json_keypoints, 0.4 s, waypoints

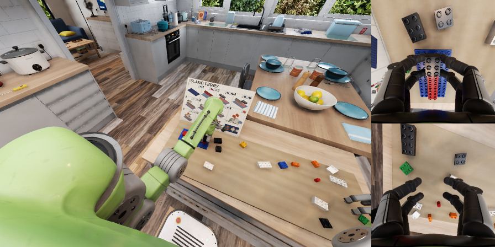R 476 -522 108, 0 0 -100, -38 93 0, 43, tips 18 -30 147, 18 29 147, -18 29 147, -18 -30 147. L 539 124 62, 0 0 -100, -100 -6 0, 25, tips 18 20 146, 18 -21 146, -18 -21 146, -18 20 146. Base. Camera 103 35 675, 59 31 -75, 46 -89 0
{"right": {"points": [475.8, -522.5, 227.9, 487.7, -551.5, 107.8, 463.8, -492.8, 108.1], "thumb": [18.4, -30.0, 146.5], "index": [18.4, 29.3, 146.8], "middle": [-18.4, 29.3, 146.8], "ring": [-18.4, -29.7, 146.8]}, "left": {"points": [538.6, 123.7, 181.7, 516.2, 122.8, 61.7, 561.0, 125.3, 61.7], "thumb": [18.3, 19.7, 145.6], "index": [18.4, -21.3, 145.7], "middle": [-18.4, -20.8, 146.0], "ring": [-18.4, 20.2, 145.6]}, "base": [0.0, 0.0, 0.000]}

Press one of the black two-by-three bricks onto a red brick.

{"right": {"thumb": [18.4, -30.1, 146.4], "index": [18.4, 29.7, 146.9], "middle": [-18.4, 29.7, 146.9], "ring": [-18.4, -30.1, 146.9]}, "left": {"points": [538.2, 123.4, 178.8, 523.1, 122.9, 58.8, 553.5, 124.6, 58.8], "thumb": [18.3, -5.3, 133.3], "index": [18.4, 14.5, 126.9], "middle": [-18.4, 15.7, 126.4], "ring": [-18.4, -16.0, 126.2]}, "base": [0.0, 0.1, 0.000]}
